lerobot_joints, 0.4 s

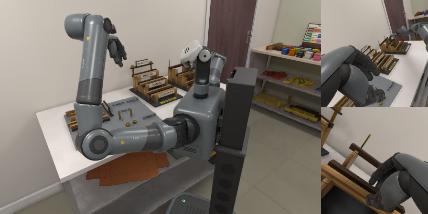R joints 1 113 -67 53 49 43 87, 379 -866 137, 39 -11 -92, 84 -37 40, 18, tips 16 29 123, 25 64 125, 6 63 124, -14 64 121. L joints 81 76 -5 104 142 -94 19, 344 137 496, -20 -34 -92, -37 89 -25, 29, tips 17 -24 123, 26 -70 125, 6 -70 124, -15 -70 121. Torso joints 509. Base. Camera -149 808 728, 38 -79 -48, -91 -42 -3
{"right_j1.pos": 1.1, "right_j2.pos": 113.3, "right_j3.pos": -67.1, "right_j4.pos": 52.7, "right_j5.pos": 49.0, "right_j6.pos": 42.5, "right_j7.pos": 86.8, "right_grip.pos": 19, "right_thumb_x.pos": 16.1, "right_thumb_y.pos": 29.4, "right_thumb_z.pos": 123.1, "right_index_x.pos": 25.1, "right_index_y.pos": 64.3, "right_index_z.pos": 124.5, "right_middle_x.pos": 5.6, "right_middle_y.pos": 63.4, "right_middle_z.pos": 123.9, "right_ring_x.pos": -14.1, "right_ring_y.pos": 64.1, "right_ring_z.pos": 121.1, "left_j1.pos": 80.9, "left_j2.pos": 75.8, "left_j3.pos": -5.1, "left_j4.pos": 103.7, "left_j5.pos": 142.0, "left_j6.pos": -93.6, "left_j7.pos": 18.6, "left_grip.pos": 31, "left_thumb_x.pos": 16.8, "left_thumb_y.pos": -23.8, "left_thumb_z.pos": 123.3, "left_index_x.pos": 25.6, "left_index_y.pos": -69.7, "left_index_z.pos": 124.8, "left_middle_x.pos": 5.6, "left_middle_y.pos": -69.7, "left_middle_z.pos": 124.3, "left_ring_x.pos": -14.7, "left_ring_y.pos": -70.3, "left_ring_z.pos": 120.9, "t1.pos": 508.6, "forward.pos": 0.0, "left.pos": 0.0, "turn_left.pos": 0.0}

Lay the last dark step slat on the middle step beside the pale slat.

{"right_j1.pos": 9.4, "right_j2.pos": 131.4, "right_j3.pos": -70.3, "right_j4.pos": 81.4, "right_j5.pos": 56.8, "right_j6.pos": 30.1, "right_j7.pos": 79.4, "right_grip.pos": 19, "right_thumb_x.pos": 16.2, "right_thumb_y.pos": 29.3, "right_thumb_z.pos": 123.1, "right_index_x.pos": 24.9, "right_index_y.pos": 63.9, "right_index_z.pos": 124.5, "right_middle_x.pos": 5.6, "right_middle_y.pos": 64.5, "right_middle_z.pos": 124.8, "right_ring_x.pos": -14.0, "right_ring_y.pos": 63.7, "right_ring_z.pos": 121.0, "left_j1.pos": 80.7, "left_j2.pos": 75.9, "left_j3.pos": -5.0, "left_j4.pos": 104.0, "left_j5.pos": 142.0, "left_j6.pos": -93.5, "left_j7.pos": 18.6, "left_grip.pos": 30, "left_thumb_x.pos": 16.8, "left_thumb_y.pos": -23.6, "left_thumb_z.pos": 123.3, "left_index_x.pos": 25.2, "left_index_y.pos": -69.0, "left_index_z.pos": 124.8, "left_middle_x.pos": 5.6, "left_middle_y.pos": -69.7, "left_middle_z.pos": 124.3, "left_ring_x.pos": -14.3, "left_ring_y.pos": -70.7, "left_ring_z.pos": 120.9, "t1.pos": 509.9, "forward.pos": 0.0, "left.pos": 0.0, "turn_left.pos": 0.0}
